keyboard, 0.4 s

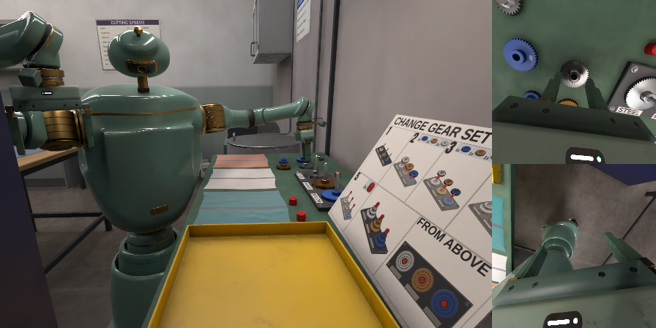R -402 102 556, 0 100 0, -81 0 -58, 110. L 258 273 1122, 10 100 1, 4 0 -100, 46. Base. Camera 322, 0 26 97, 100 1 0

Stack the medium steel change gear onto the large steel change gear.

L> d2 f21 s1
